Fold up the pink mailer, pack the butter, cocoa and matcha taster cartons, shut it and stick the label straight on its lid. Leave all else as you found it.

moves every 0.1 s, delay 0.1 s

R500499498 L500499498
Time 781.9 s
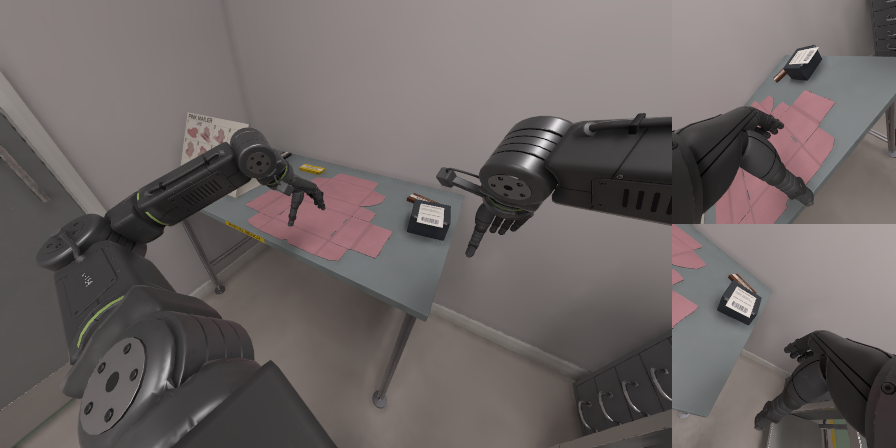C538 R565565325500600500571500571081t513490603i518589604m503590605r489590602l476588586e579507239 L482577363500600500429500430081t513510603i518411604m503410605r489410602l476412586e404560314 E544538

R500498498 L500498498
R500495498e499496501 L500494499e500495500
R500490499e499491501 L500489499e500490500
R500484499e500485502 L500484499e500484500
R500479498e500480502 L500479498e500479500
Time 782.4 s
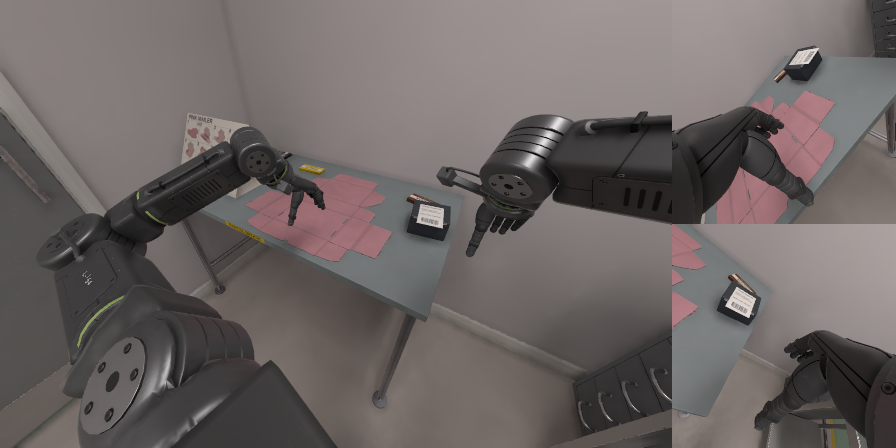C538 R565565325500600500571500571081t513490603i518589604m503590605r489590602l476588586e579506239 L482577363500600500429500430081t513510603i518411604m503410605r489410602l476412586e404560314 E544538

R500474498e500476501 L500473498e500475500
R500469498e499473500 L500468498e501472501
R500467498e499472500 L500467498e501471502
R500467498e499472500 L500467499e501471502
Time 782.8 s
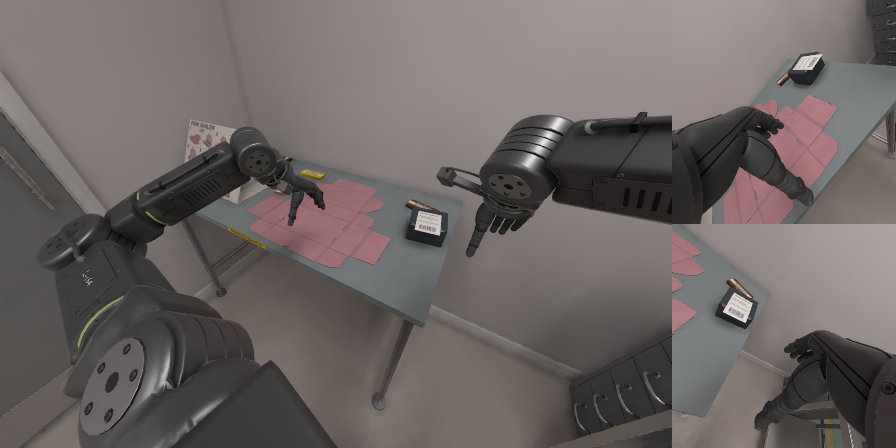C538 R565564325500600500571500571081t513490603i518589604m503590605r489590602l476588586e579507239 L482577363500600500429500430081t513510603i518411604m503410605r489410602l476412586e404560314 E544538

R500470499e499473501 L500470499e501472501
R500471499e499474501 L500471499e501473501
R500473499e500475502 L500473498e500474500
R500473498e500474501 L500473498e500473500
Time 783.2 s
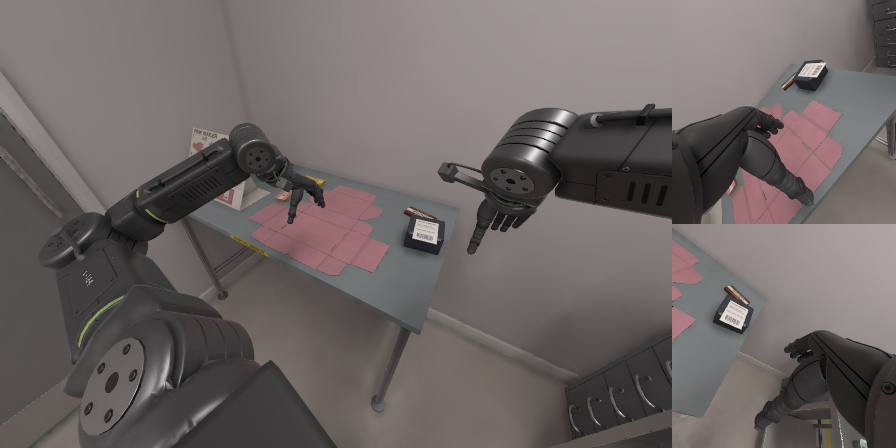C537 R565563325500600500571500571081t513490603i518589604m503590605r489590602l476588586e579506239 L482576363500600500429500430081t513510603i518411604m503410605r489410602l476412586e404560314 E544538

R500472498e500473501 L500472498e500472500
R500471498e499473501 L500471498e500471500
R500472498e499474501 L500471498e500473501
R500473498e499475501 L500473498e500474501
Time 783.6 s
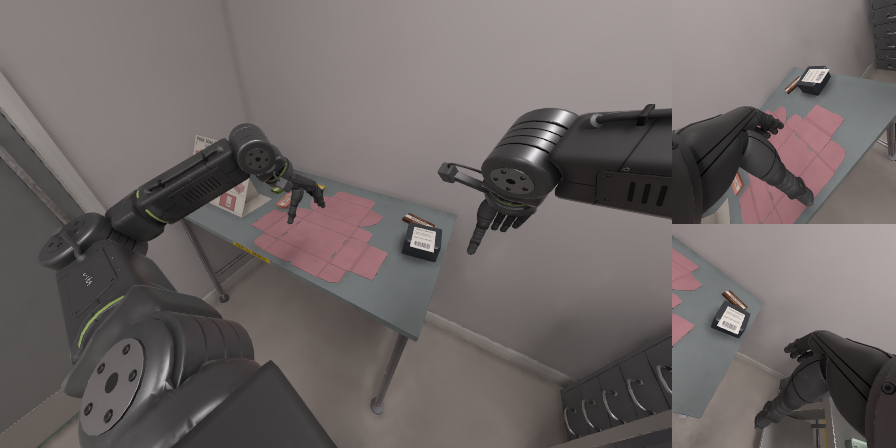C537 R565563325500600500571500571081t513490603i518589604m503590605r489590602l476588586e579505238 L482576363500600500429500430081t513510603i518411604m503410605r489410602l476412586e404559314 E544538

R500474498e500476501 L500474499e501475501
R500475498e500476502 L500475499e500475500
R500475498e500475502 L500475499e500474500
R500474498e499474502 L500473498e500473500
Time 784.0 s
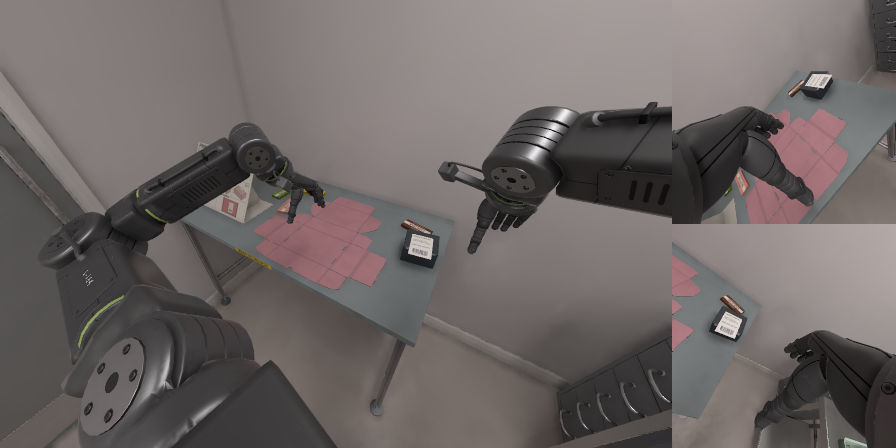C538 R565563325500600500571500571081t513490603i518589604m503590605r489590602l476588586e579505238 L482576363500600500429500430081t513510603i518411604m503410605r489410602l476412586e404559314 E544538

R500472498e499474502 L500472498e500473500
R500472498e499474501 L500471498e500473500
R500472498e499475501 L500472498e500473501
R500475498e499476502 L500475498e500475500
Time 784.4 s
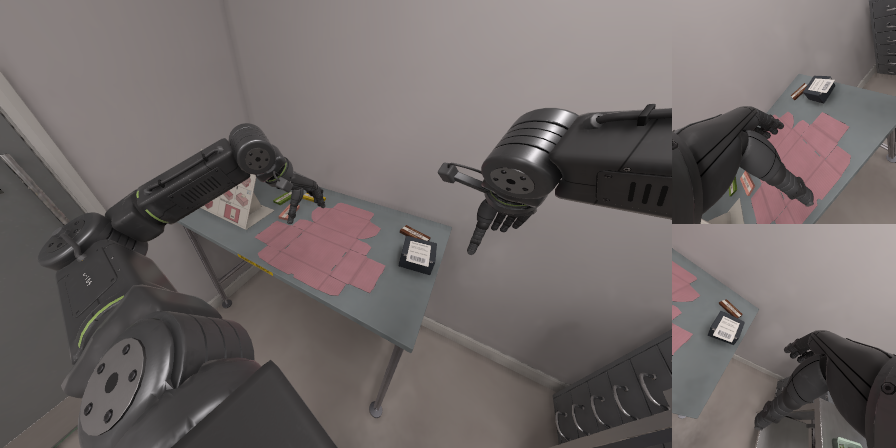C538 R565563325500600500571500571081t513490603i518589604m503590605r489590602l476588586e579505238 L482576363500600500429500430081t513510603i518411604m503410605r489410602l476412586e404559314 E544538

R500475498e500476502 L500475498e500475500
R500474498e500475502 L500474498e500474500
R500472498e499474502 L500472498e500472501
R500473498e499474502 L500473498e500473500
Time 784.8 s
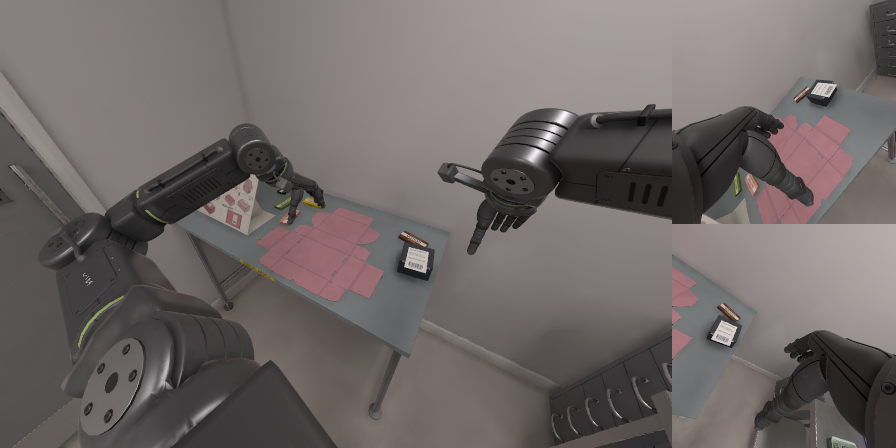C538 R565563325500600500571500571081t513490603i518589604m503590605r489590602l476588586e579505238 L482576363500600500429500430081t513510603i518411604m503410605r489410602l476412586e404559314 E544538

R500474498e499474502 L500473498e500473500
R500477498e500475503 L500476498e500473499
R500481498e500478503 L500480499e499476499
R500486498e500485502 L500486499e499483499
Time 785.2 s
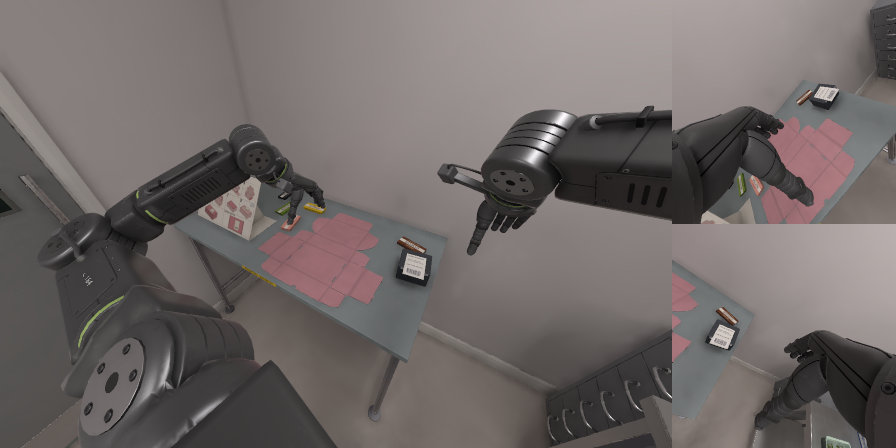C537 R565564325500600500571500571081t513490603i518589604m503590605r489590602l476588586e579506239 L482577363500600500429500430081t513510603i518411604m503410605r489410602l476412586e404559314 E544538

Re499492502
L500496498
hold
hold
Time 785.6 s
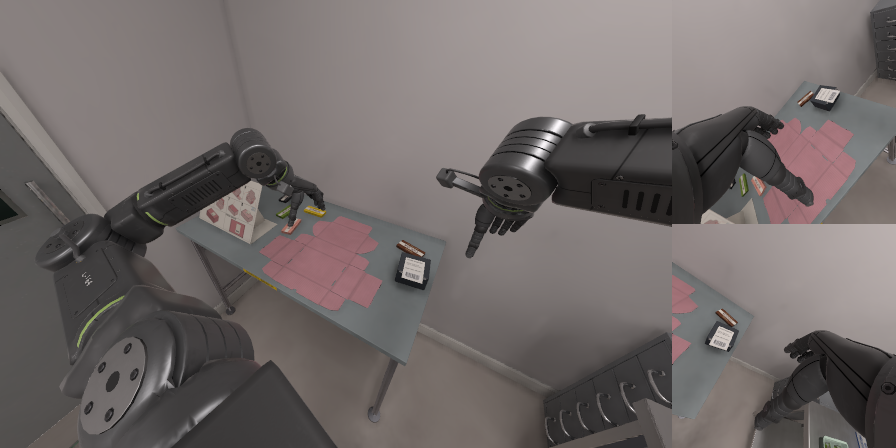C538 R565565325500600500571500571081t513490603i518589604m503590605r489590602l476588586e579507239 L482578363500600500429500430081t513510603i518411604m503410605r489410602l476412586e404560313 E544538

hold
L498500499500499500500
L492504503501495498500
L483511510501490496500e495516489
L473520516502484494500e493527482
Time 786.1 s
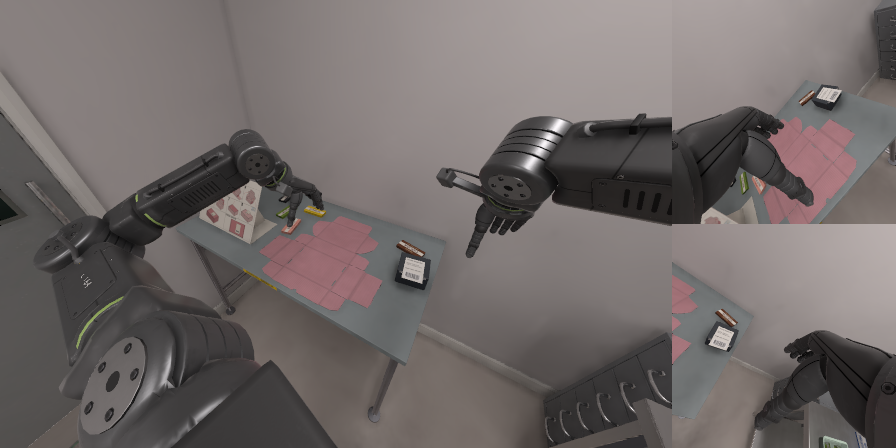C538 R565565325500600500571500571081t513490603i518589604m503590605r489590602l476588586e579507239 L481579364501600500431501428081t513510603i518411604m503410605r489410602l476412586e403561313 E544538

L466532520501479491500e492539475
L464547520500475489500e495551469
L468563517499474487500e503563466
L478580512498476490500e515573466
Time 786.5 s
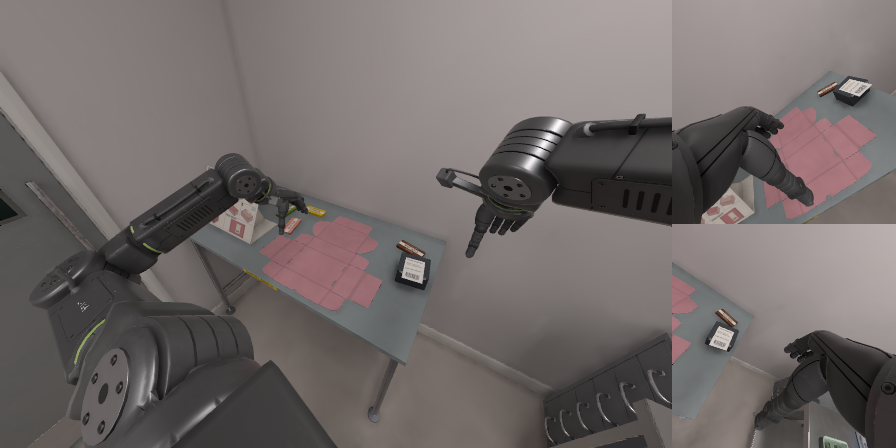C538 R565565325500600500571500571081t513490603i518589604m503590605r489590602l476588586e579507239 L469593372513599502455508411081t513510603i518411604m503410605r489410602l476412586e401578302 E544538

L492598504497483498500e529579470
L511612493495493508500e543579476
L535617482493505516500e557576482
L561611471494515520500e570570488
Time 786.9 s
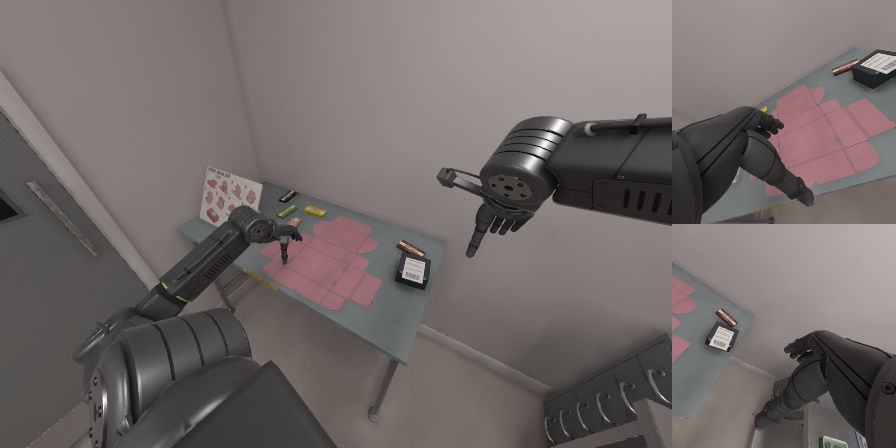C537 R566565325500600500571500571081t513490603i518589604m503590605r489590602l476588586e580507239 L468623373512599499467503406081t513510603i518411604m503410605r489410602l476412586e408597295 E544538

L587595463496522521500e580562492
L607573458499528520500e587552496
L619548456504532519500e589540499
L621524456508534517500e587528501
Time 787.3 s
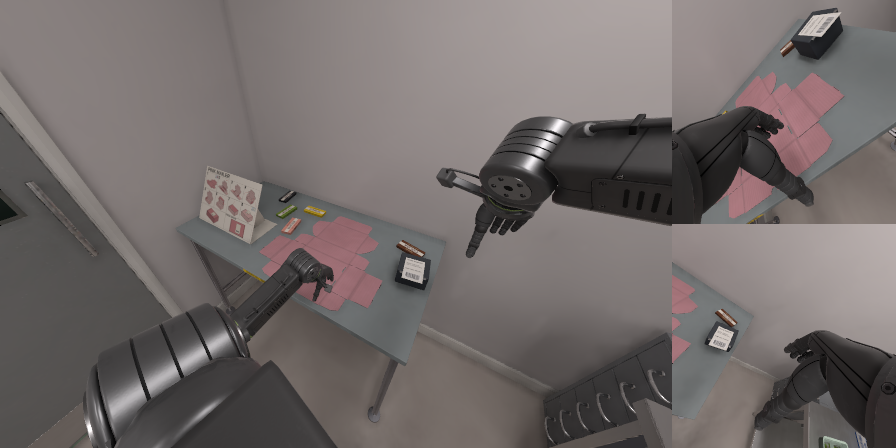C538 R565565325500600500571500571081t513490603i518589604m503590605r489590602l476588586e579507239 L494655361488599494447489416081t513510603i518411604m503410605r489410602l476412586e432619291 E544538

L615503458511533514500e581517501
L602489462513529512500e572509501
L585482467513524509500e559503501
L564481474512519506500e545500500
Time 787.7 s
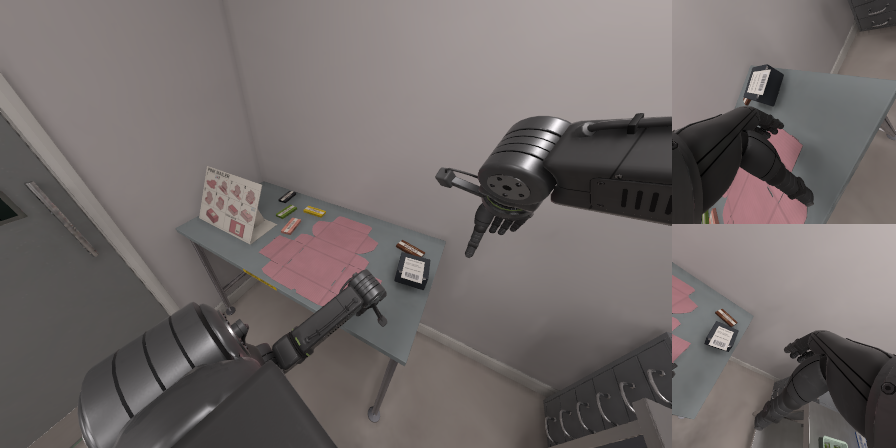C537 R565565325500600500571500571081t513490603i518589604m503590605r489590602l476588586e578507239 L530657349472595513422486438081t513510603i518411604m503410605r489410602l476412586e459626291 E544538

L541484482509513504500
L521490490
hold
hold
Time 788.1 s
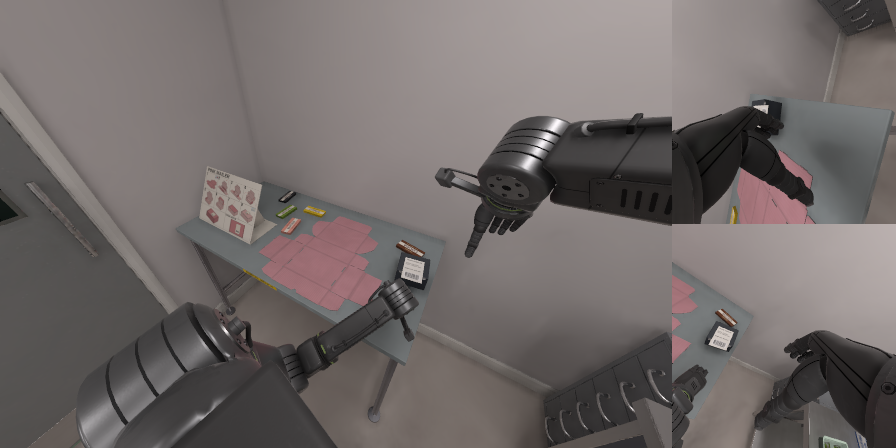C537 R565565325500600500571500571081t513490603i518589604m503590605r489590602l476588586e578507239 L543652344470592526415487449081t513510603i518411604m503410605r489410602l476412586e470626291 E544538

hold
hold
hold
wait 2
L499499498e504502494
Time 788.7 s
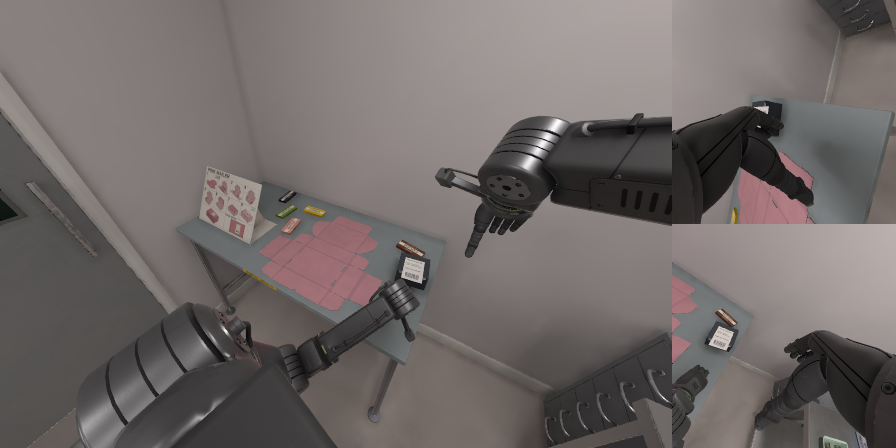C537 R565565325500600500571500571081t513490603i518589604m503590605r489590602l476588586e578507239 L544652344471592526415488449081t513510603i518411604m503410605r489410602l476412586e471626291 E544538

Le505502493
hold
hold
hold
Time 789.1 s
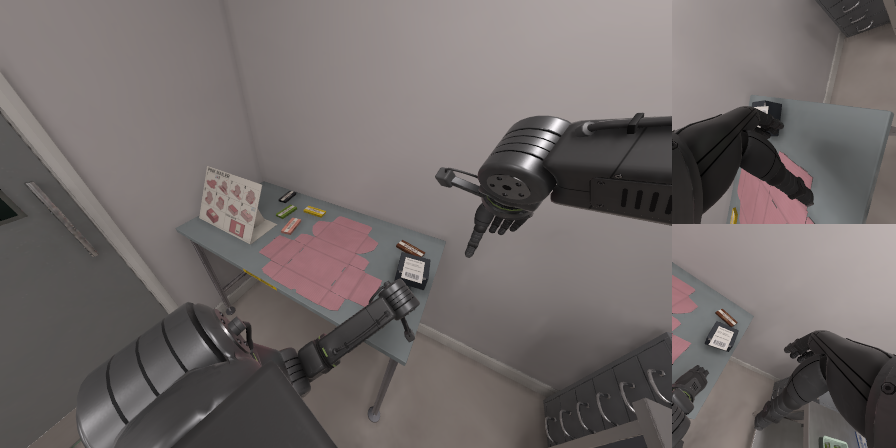C537 R565565325500600500571500571081t513490603i518589604m503590605r489590602l476588586e578507239 L543652343471592526415488449081t513510603i518411604m503410605r489410602l476412586e472627289 E544538

hold
B501503501
B502509503
B504517504
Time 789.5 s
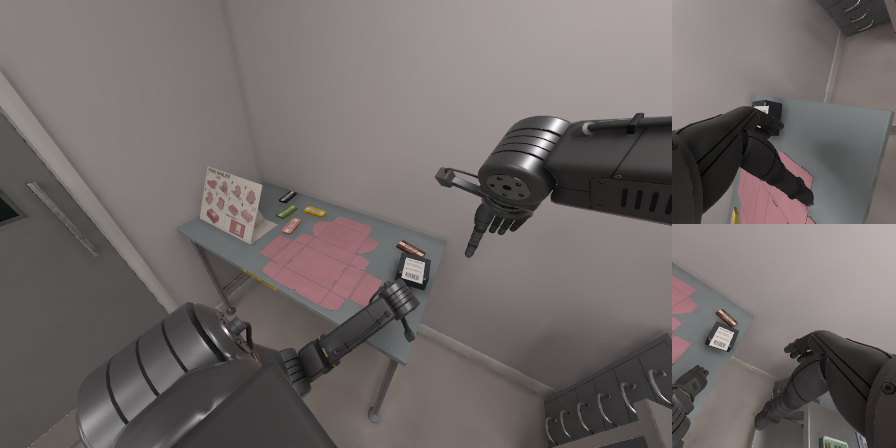C537 R565565325500600500571500571081t513490603i518589604m503590605r489590602l476588586e578507240 L543652344471592527415488449081t513510603i518411604m503410605r489410602l476412586e471627290 E544538

B506524506
B508531508
B509537511
B511542512
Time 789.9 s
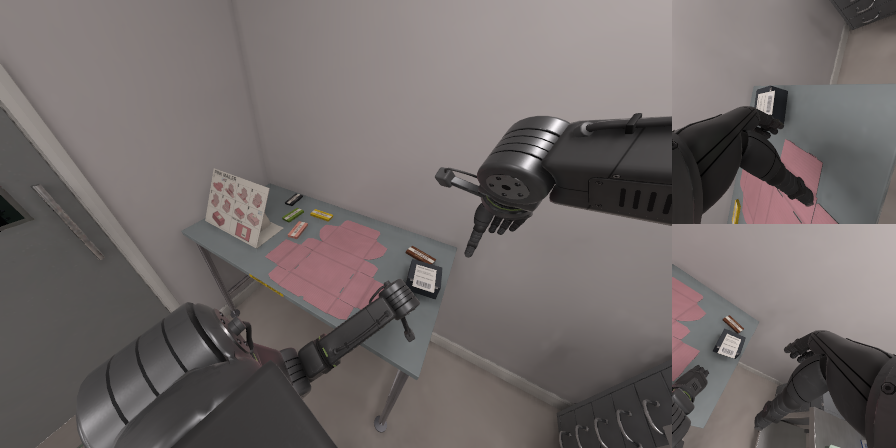C537 R565565325500600500571500571081t513490603i518589604m503590605r489590602l476588586e579507238 L543652344471592526415487449081t513510603i518411604m503410605r489410602l476412586e473627288 E544538

B512548513
L499499499 B513553514
B513556516
B514559517
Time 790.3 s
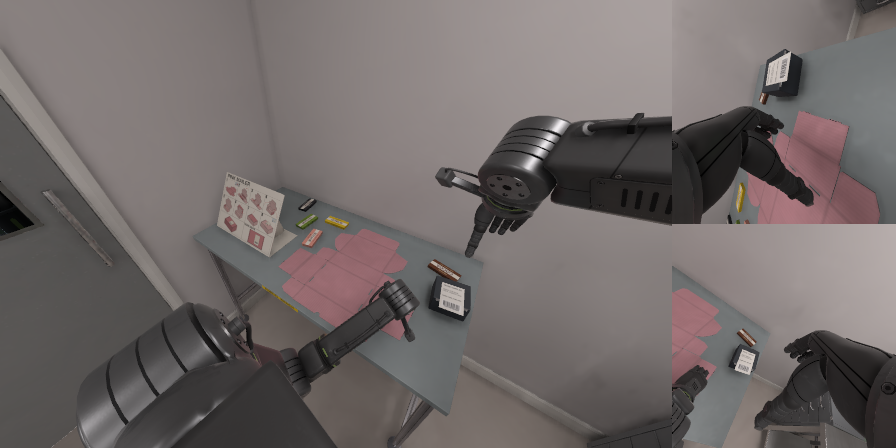C537 R565565325500600500571500571081t513490603i518589604m503590605r489590602l476588586e578507239 L543652344471592526415487449081t513510603i518411604m503410605r489410602l476412586e471627289 E544538

B515562517
B516564517
B515565518
B515564518
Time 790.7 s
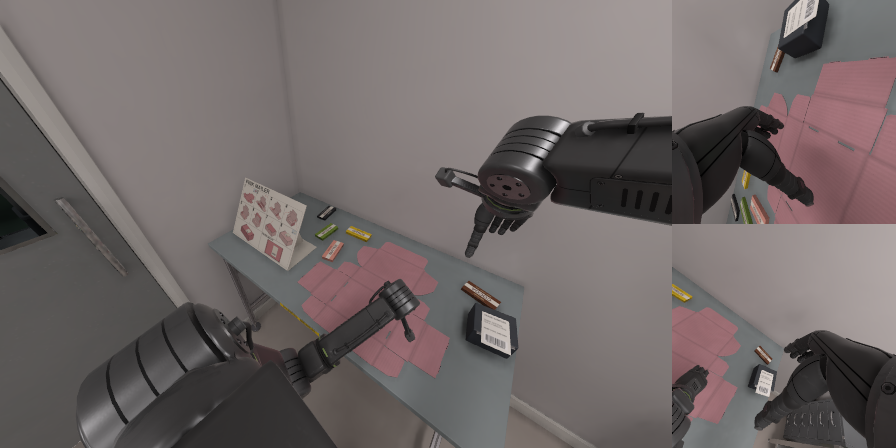C537 R565565325500600500571500571081t513490603i518589604m503590605r489590602l476588586e578507239 L543652343471592526415487449081t513510603i518411604m503410605r489410602l476412586e471627289 E544538

B515563518
B515562517
B515559516
B514555515
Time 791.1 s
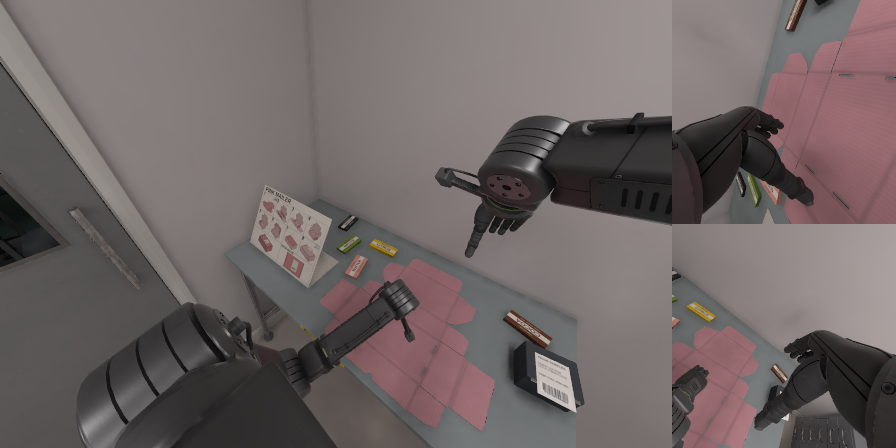C538 R565565325500600500571500571081t513490603i518589604m503590605r489590602l476588586e580506235 L543652343471592526415488449081t513510603i518411604m503410605r489410602l476412586e474627286 E544538

B512551514
B511547513
B510541512
B509535510
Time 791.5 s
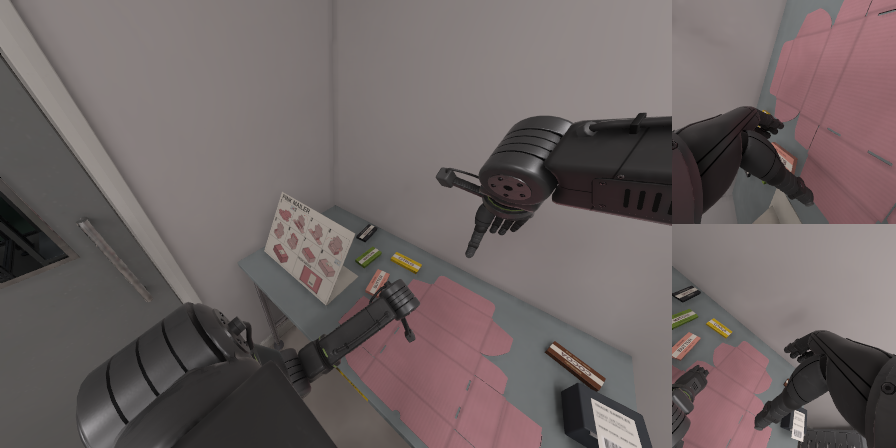C538 R565565324500600500571500571081t513490603i518589604m503590605r489590602l476588586e579506238 L544652343471592526415488449081t513510603i518411604m503410605r489410602l476412586e472627288 E544538

B507529508
B506522506
B504515504
B502507502
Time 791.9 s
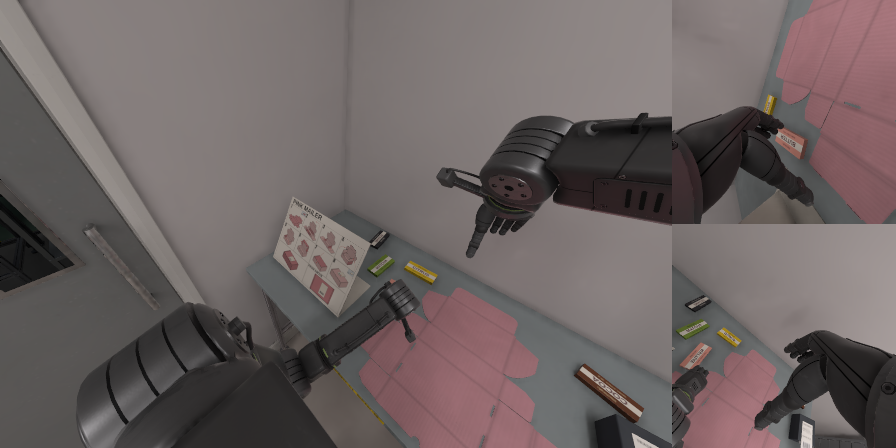C538 R565565324500600500571500571081t513490603i518589604m503590605r489590602l476588586e580506237 L544652343471592526415488449081t513510603i518411604m503410605r489410602l476412586e473627287 E544538

hold
hold
hold
hold
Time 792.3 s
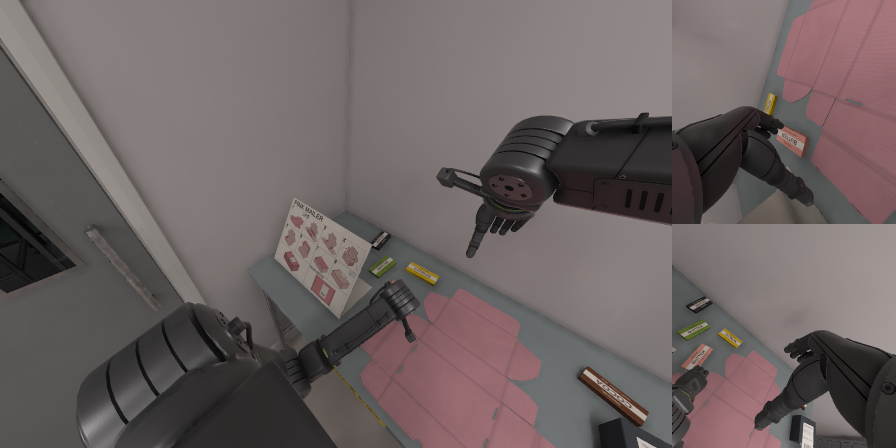C537 R565565325500600500571500571081t513490603i518589604m503590605r489590602l476588586e578507239 L543652343471592526415488449081t513510603i518411604m503410605r489410602l476412586e471627289 E544538

hold
hold
hold
hold
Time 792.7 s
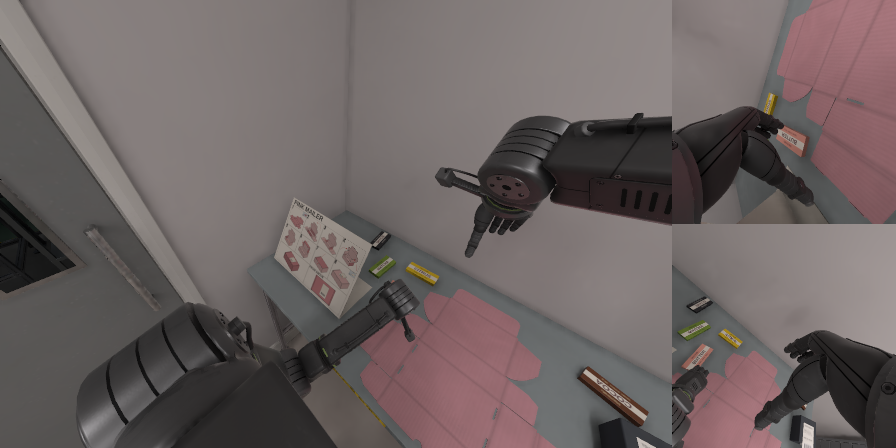C538 R565565325500600500571500571081t513490603i518589604m503590605r489590602l476588586e579507239 L544652343471592526415488449081t513510603i518411604m503410605r489410602l476412586e472627288 E544538

hold
R499500498
R497503499500498501500
R492508501499495502500e506511505
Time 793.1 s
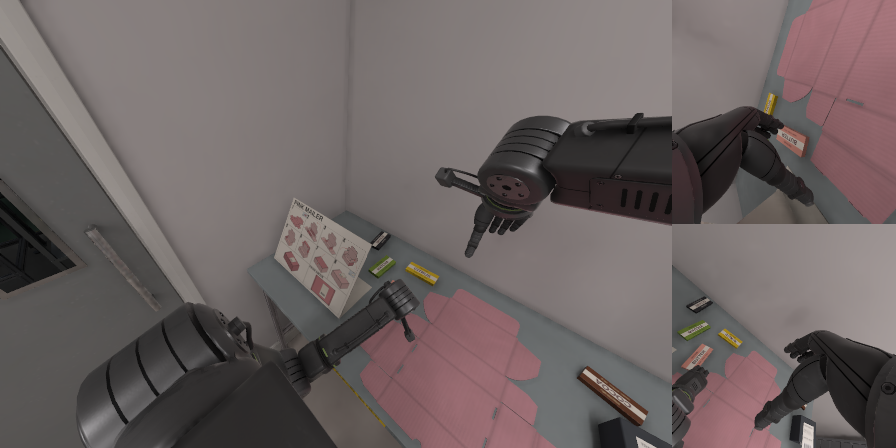C537 R565565325500600500571500571081t513490603i518589604m503590605r489590602l476588586e578507239 L543652343471592526415488449081t513510603i518411604m503410605r489410602l476412586e472627289 E544538

R487513502498491503500e511518507
R482518503498487505500e516527510
R477522503498483507500e520535511
R473525504499480508500e523544512
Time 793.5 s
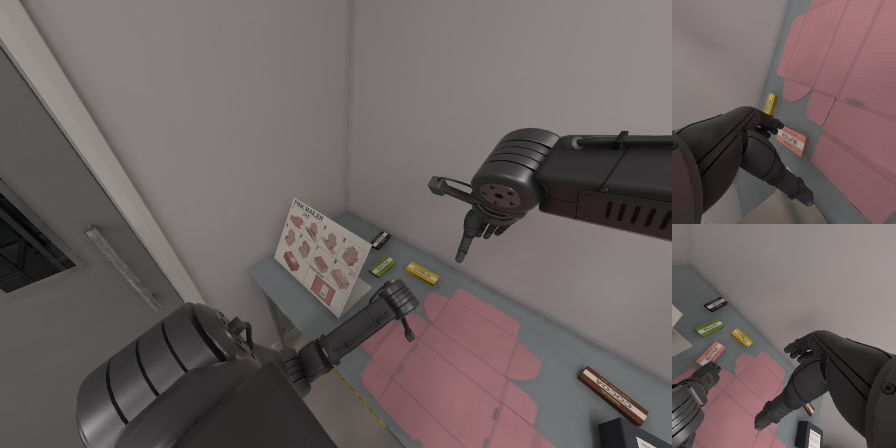C537 R559571326495600497560505579081t513490603i518589604m503590605r489590602l476588586e583514242 L544652343471592526415488449081t513510603i518411604m503410605r489410602l476412586e472627289 E544538

R472527504500478510500e525555512
R472526504502478511500e525563510
R475525504505478513500e524571507
R481523505508479513500e522578502
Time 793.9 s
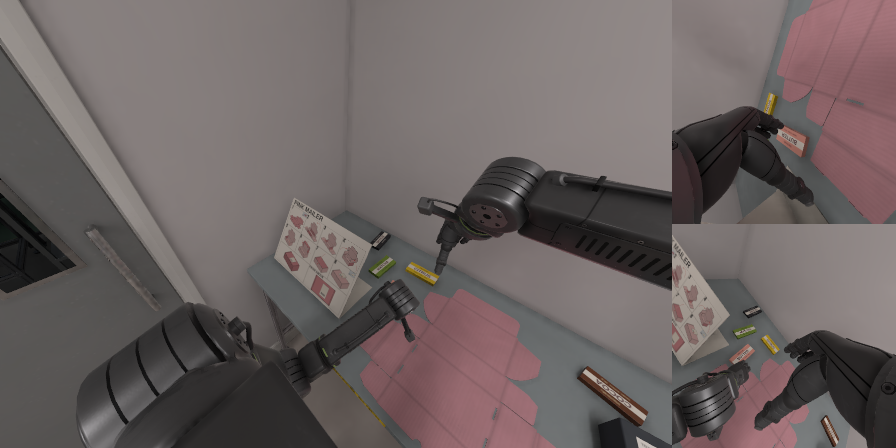C537 R551578328486599495541510591081t513490603i518589604m503590605r489590602l476588586e589527245 L543652343471592526415488449081t513510603i518411604m503410605r489410602l476412586e472627289 E544538

R490523504510481513500e519585496 Le501500501
R502524504512485513500e515591488
R516527502514490512500e509595481
R530532500514495510500e502596473
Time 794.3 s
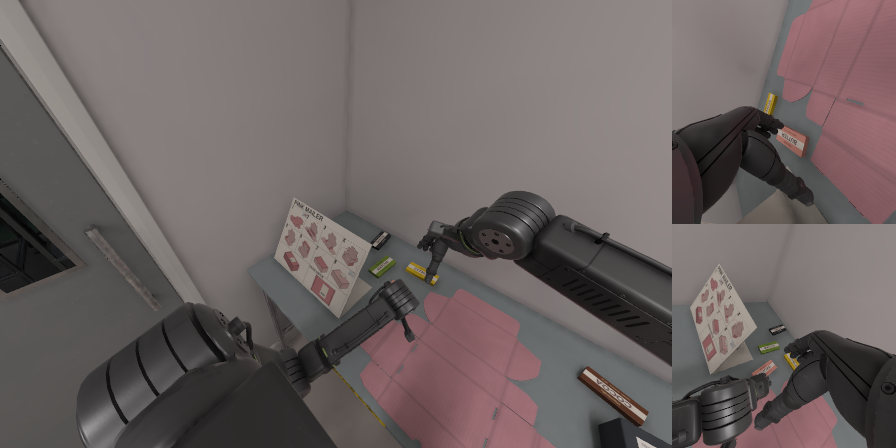C537 R547586330472596502519504598081t513490603i518589604m503590605r489590602l476588586e595554244 L543652343471592526415488449081t513510603i518411604m503410605r489410602l476412586e472627289 E544538

R543540495513501507500e494595466
R555550487511506504500e487592458
R564561478508510500500e481586451
R571572467504513497500e476579445
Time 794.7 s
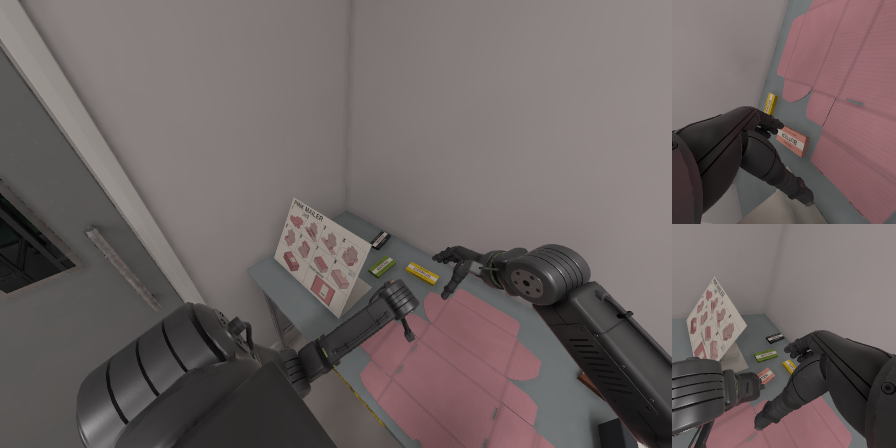C537 R561599329464592516520491598081t513490603i518589604m503590605r489590602l476588586e595585234 L543652343471592526415488449081t513510603i518411604m503410605r489410602l476412586e471627289 E544538

R573580455500514494500e471569442
R571586443495515492500e468560439
R566587432491515490500e466549439
R559585424488514488500e465540441
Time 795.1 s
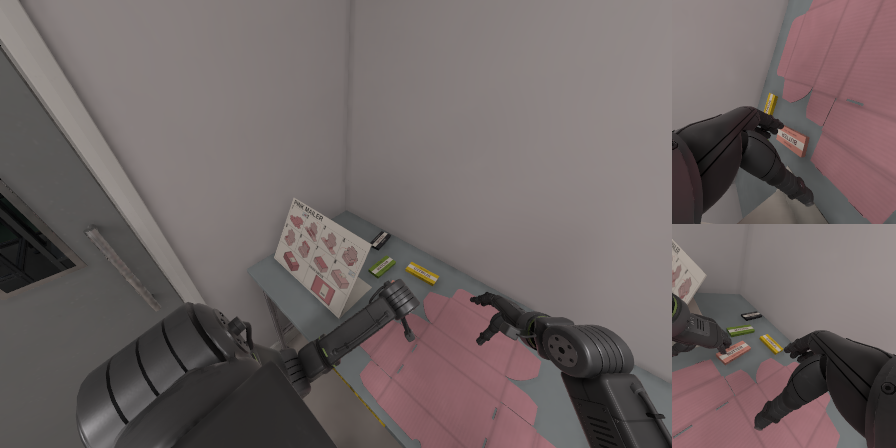C537 R585625315472594521534489593081t513490603i518589604m503590605r489590602l476588586e586609216 L543652343471592526415488449081t513510603i518411604m503410605r489410602l476412586e471627289 E544538

R552579419485512488500e467531444
R543570418484510489500e469523449
R535560421484509490500e472516455
R527549428485507491500e476511462
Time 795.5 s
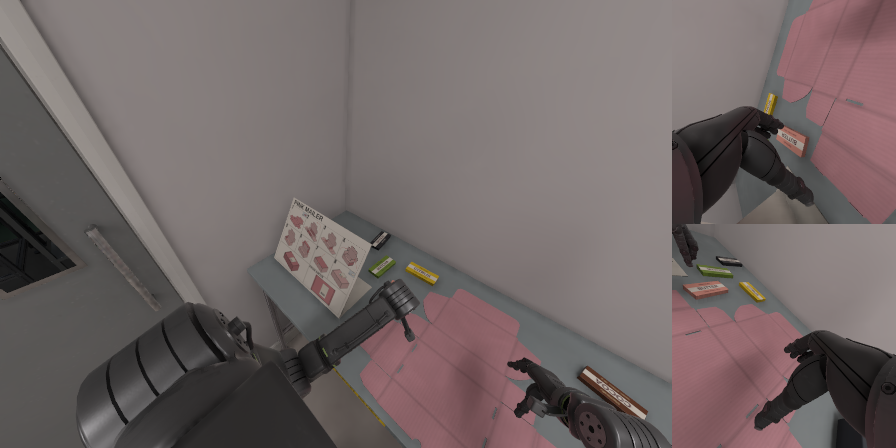C537 R603651288486599508546499589081t513490603i518589604m503590605r489590602l476588586e575621196 L543652344471592526415488449081t513510603i518411604m503410605r489410602l476412586e472627289 E544538

R520538439487505492500e481507469
R514527453489503494500e486504478
R508516470493502496500e491502487
R504508485
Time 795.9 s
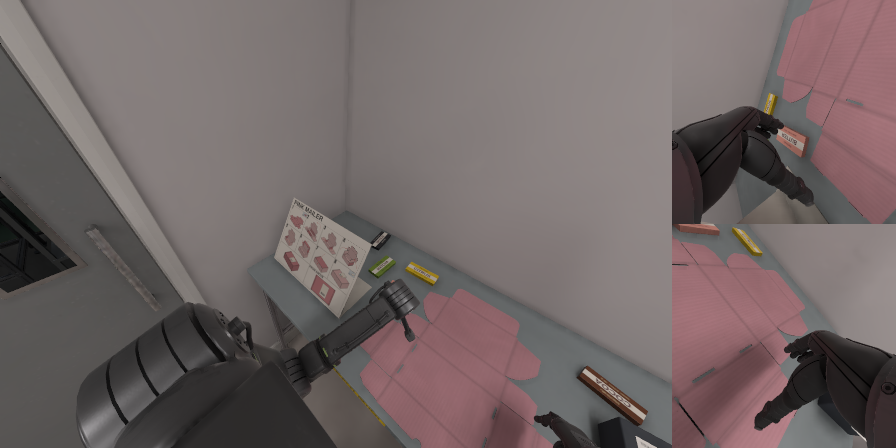C537 R610664268494600495551507586081t513490603i518589604m503590605r489590602l476588586e567624185 L544652344471592526415488449081t513510603i518411604m503410605r489410602l476412586e472627289 E544538

R501503494
R500500498499500499500
hold
hold
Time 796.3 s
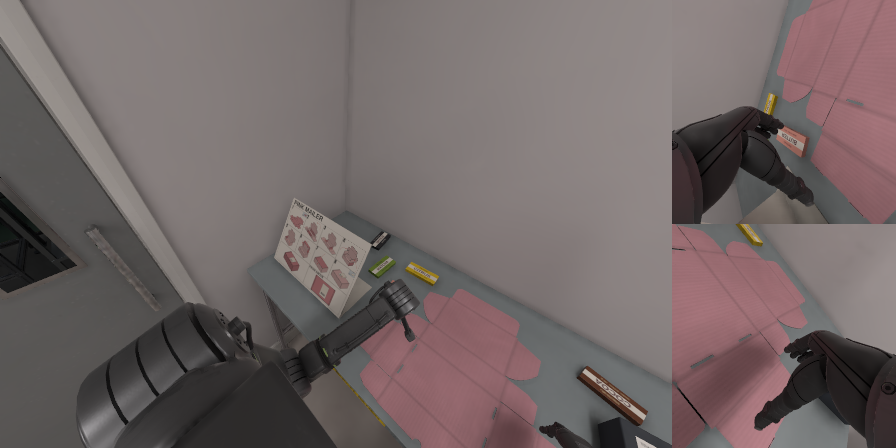C537 R611665266495600493552509585081t513490603i518589604m503590605r489590602l476588586e566625183 L544652344471592526415488449081t513510603i518411604m503410605r489410602l476412586e472627289 E544538

hold
hold
R498499500
hold
hold
R498499499
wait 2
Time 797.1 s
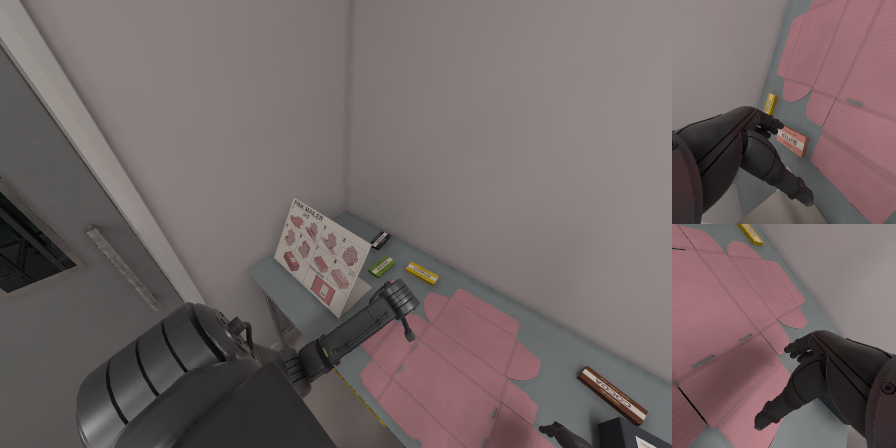C537 R610665266496600493552509585081t513490603i518589604m503590605r489590602l476588586e566625183 L544652344471592526415488449081t513510603i518411604m503410605r489410602l476412586e472627289 E544538

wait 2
Li499500500m500510501r500506501l500501500
Li497500500m500537490r500528499l501515506
Li496500500m501549469r501552479l504541500
Li496500500m502537462r502547457l506552479
